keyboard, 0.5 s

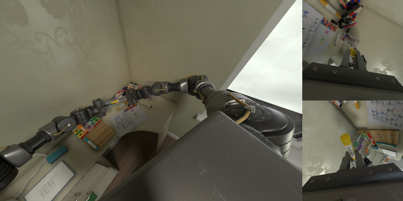R -223 559 476, -91 41 0, 28 63 -72, 15. L -270 549 445, 56 35 75, -1 -90 43, 17. Base. Camera 757, 0 76 65, 100 0 0

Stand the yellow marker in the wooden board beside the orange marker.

R> d1 f1 w1 x15 L> x17
